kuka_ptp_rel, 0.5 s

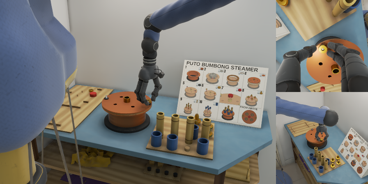R joints 85 62 -114 118 -66 -16 7, 566 -390 140, -1 -1 -100, -73 69 0, 33, tips 0 -29 177, 15 27 178, -15 27 178. Torso joints 902. Base. Camera -616 -450 696, 91 9 -40, 10 -100 0

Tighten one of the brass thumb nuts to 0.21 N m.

PTP_REL {A1 2.27, A2 -0.92, A3 -3.42, A4 0.10, A5 1.78, A6 0.01, A7 -52.18}
GRIP(33.5)
SET_torso({t1 1.5})
